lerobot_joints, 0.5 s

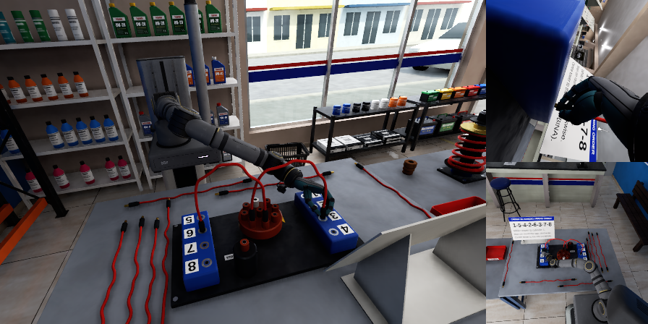R joints -8 86 58 71 7 -44 -127, 608 403 79, 88 -13 -46, 25 95 20, 9, tips 7 30 103, 18 51 105, 2 52 106. Torso joints 571. Base. Camera 1049 84 531, -85 19 -48, 25 97 -5
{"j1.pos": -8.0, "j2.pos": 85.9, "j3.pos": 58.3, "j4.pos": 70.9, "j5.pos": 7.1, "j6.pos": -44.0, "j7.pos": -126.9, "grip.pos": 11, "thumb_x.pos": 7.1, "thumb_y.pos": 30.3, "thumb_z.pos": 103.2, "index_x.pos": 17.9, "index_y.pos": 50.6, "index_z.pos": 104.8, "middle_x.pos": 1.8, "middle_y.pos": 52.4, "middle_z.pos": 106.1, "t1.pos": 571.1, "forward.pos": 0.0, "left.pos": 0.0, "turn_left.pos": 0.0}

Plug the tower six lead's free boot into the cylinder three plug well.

{"j1.pos": -10.7, "j2.pos": 84.7, "j3.pos": 56.3, "j4.pos": 68.3, "j5.pos": 14.8, "j6.pos": -42.3, "j7.pos": -133.1, "grip.pos": 0, "thumb_x.pos": 15.2, "thumb_y.pos": 54.4, "thumb_z.pos": 92.1, "index_x.pos": 16.9, "index_y.pos": 34.6, "index_z.pos": 97.7, "middle_x.pos": 3.8, "middle_y.pos": 39.0, "middle_z.pos": 100.1, "t1.pos": 570.4, "forward.pos": 0.0, "left.pos": 0.0, "turn_left.pos": 0.0}
